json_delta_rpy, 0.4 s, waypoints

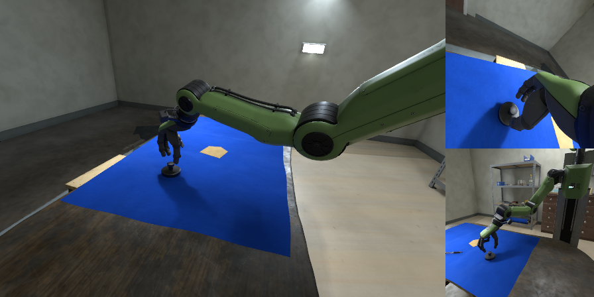R 660 -393 644, 0 0 -100, 81 -58 0, 45, tips 15 15 125, 24 75 125, 6 75 125, -10 40 66. Camera 393 124 939, 18 -89 -42, -97 -23 7

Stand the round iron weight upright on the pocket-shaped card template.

{"arm": {"position": {"x": 1.6, "y": 0.8, "z": 0.0}, "rotation": {"roll": -0.1, "pitch": -0.4, "yaw": 0.3}, "grip": 0.32, "thumb": {"thumb_x": 0.0, "thumb_y": 7.6, "thumb_z": -0.8}, "index": {"index_x": -0.1, "index_y": -4.0, "index_z": -0.1}, "middle": {"middle_x": 0.0, "middle_y": -3.4, "middle_z": -0.5}, "ring": {"ring_x": 0.0, "ring_y": 0.0, "ring_z": -1.0}}}
